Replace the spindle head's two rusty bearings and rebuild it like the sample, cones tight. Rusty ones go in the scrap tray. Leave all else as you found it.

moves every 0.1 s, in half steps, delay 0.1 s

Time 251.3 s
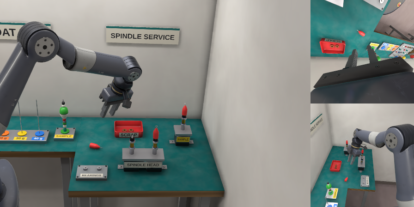C528 R463686570463591521429488431032e423597514

R453560516517468510500
R460566511517468510500
R470570507514468511500
R476574504514468511500
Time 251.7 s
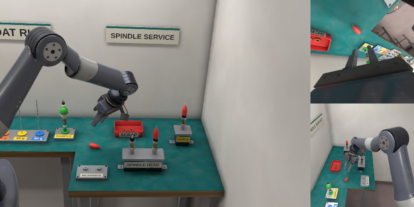C528 R454699574451584521449492414032e427603519

R485568502515470509500
R491554499512476507500
R495540497507484504500
R497526498503494502500
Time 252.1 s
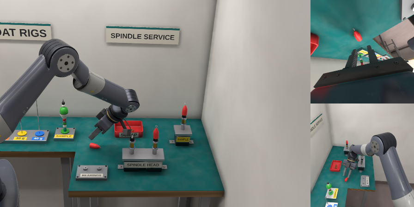C528 R450714575440578517470498405032e434614525

R499512497502498501500
hold
R499498497
hold
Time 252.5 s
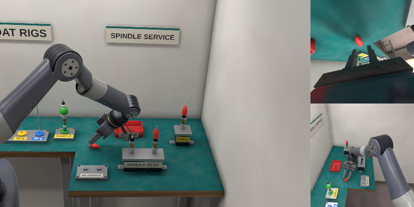C528 R450718575439577516473499404032e436617527

hold
hold
R501508503501500498500
R502518504501498498500
R501528503
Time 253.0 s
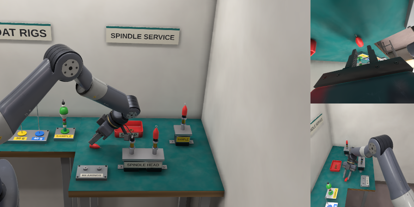C528 R450719575439578516474500404032e436617527

R500534500
R499524497
R499510497
R499502497
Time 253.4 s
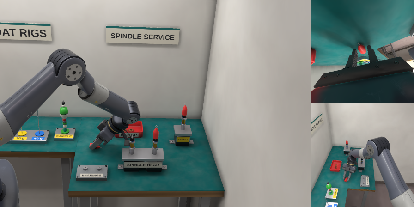C528 R451725575439578516474500403032e438621529

hold
R498498499501500498468
hold
R499498497500500500500
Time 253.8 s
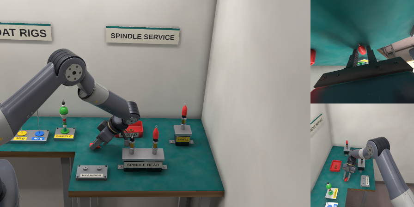C528 R451725576440578516474500403023e438622529

hold
hold
hold
R498490499
R498476499
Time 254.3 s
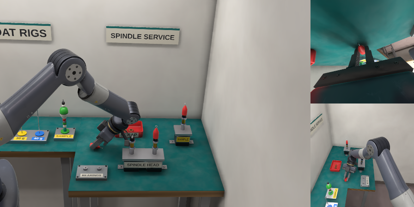C528 R451725575439578516474500403019e438622529

R498456499
R499446497501500498500
R502462497498498487500
R503482495497496475500
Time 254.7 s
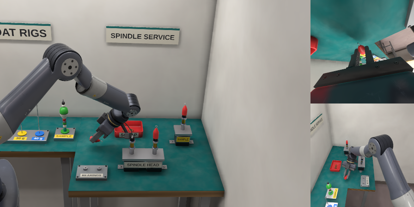C528 R451716575441579516474501403019e435617527

R504492493497494467500
R505494491498492466500
R507496493499492464500
R508498491499494464500
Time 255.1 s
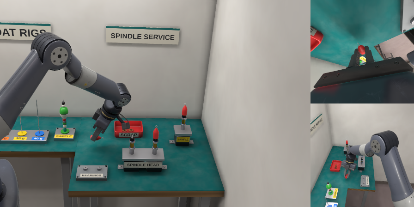C528 R452715574461591512479504402019e428608525

R506500490496494465500
R506500490496494465500
R506498490498494466500
R506498487498494466500
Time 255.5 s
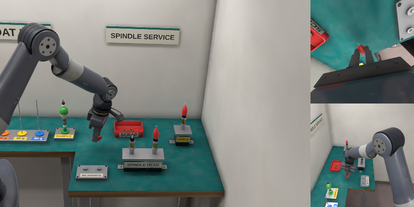C528 R454715573486599508485506401019e420601524

R506498487496494465500
R506498487498494466500
R506498487498492466500
R507496488498494466500
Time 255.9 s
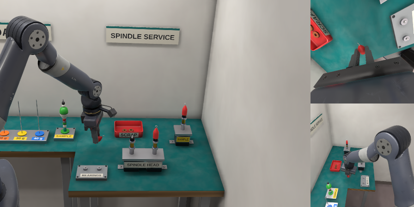C528 R455715570512599506492507401019e412596523

R506496490496494465500
R506496490497494463500
R505498491498494466500
R507498493498494466500
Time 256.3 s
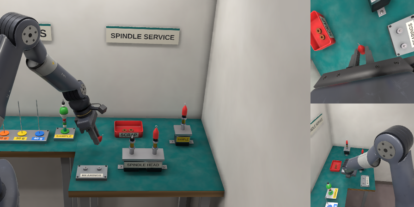C528 R457715568538592505498506400019e406593524

R507498493496494465500
R507498493497494463500
R507500493497494463500
R507500493498492466500
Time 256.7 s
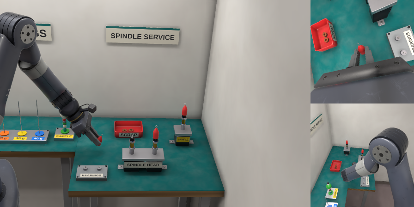C528 R458715567561579505504503400019e403594528

R508500495498494468500
R507502500500494469500
R503520499500496481500
R501536498
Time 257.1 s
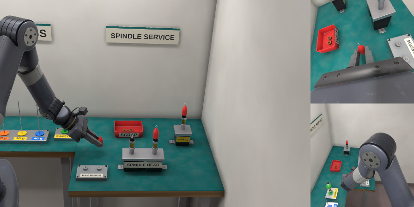C528 R459716567577564507509500400019e401599535

R501536498
R499530497
R499520497
R499512497
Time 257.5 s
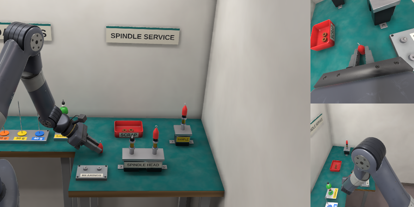C528 R459724567577563507509500400019e403605541

hold
R501500498500500500511
hold
hold
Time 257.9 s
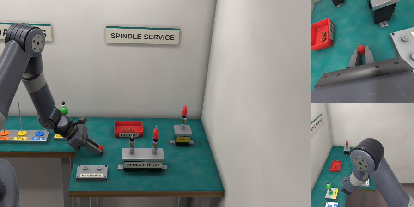C528 R459725567577563507509500400024e404607542

hold
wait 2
R499490497
R499480497
R498464499
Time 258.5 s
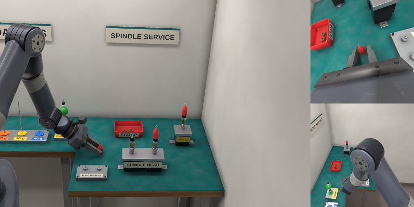C528 R459724567577563507509500400030e404606541

R500448500
R500438500
R499440497499500502500
R499458497497498512500
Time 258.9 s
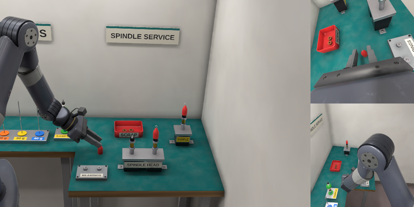C528 R459714567577563507509500400030e401599535

R498482499494494525500
R498496499493492534500
R501498498492492535500
R503500499493492534500
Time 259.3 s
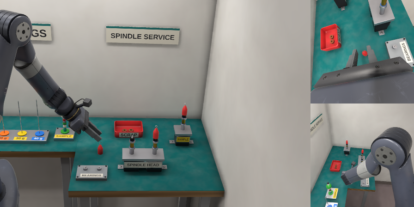C528 R459709567566575507513498401030e400592525

R503502499493490534500
R503502499492490535500
R503502499492492535500
R503504499492492535500
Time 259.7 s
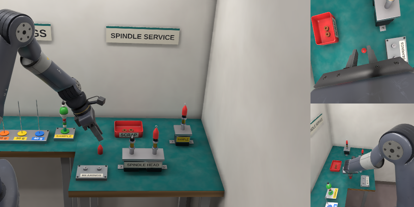C528 R460709567544590506520497402030e404590520

R503504499492490535500
R501504498493490534500
R497504498493490534500
R494502499494492529500
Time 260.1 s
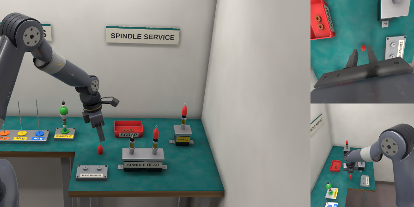C528 R460710567519598503527498404030e410593520

R494502499495494523500
R495506497498496515500
R498508496
R499504497499500502500
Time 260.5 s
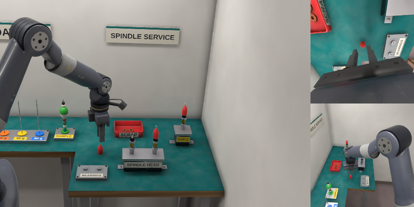C528 R459711567501600500532500405030e415596522

hold
hold
hold
R496508495
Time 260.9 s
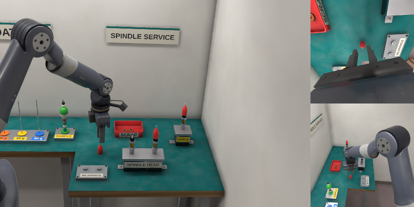C528 R459712567500600500532500405030e416597522

R494520494
R495538497502500501500
R497552498
R499554497
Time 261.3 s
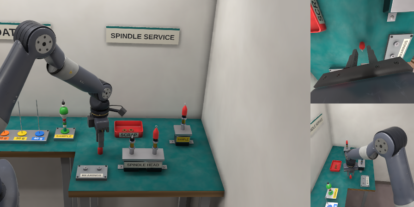C528 R459718567500600500532500405030e417599523

R499544497
R499526497
R499510497
hold
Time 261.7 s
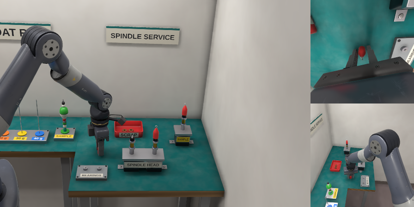C528 R459726567500600500532500405030e421603527

hold
R498498499500498500470
hold
hold
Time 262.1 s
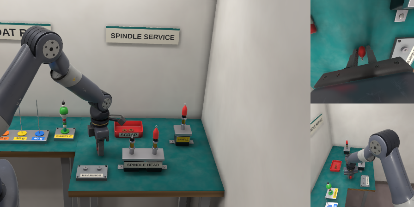C528 R459727567500600500533500406023e421604527

hold
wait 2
R501494498
R501490498
R499482497
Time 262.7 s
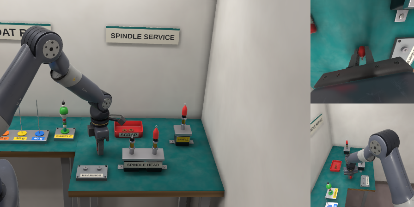C528 R459726567500600500533500406019e421604527

R499472497
R499452497500488500500
R501436498500474500500
R505428496500468500500
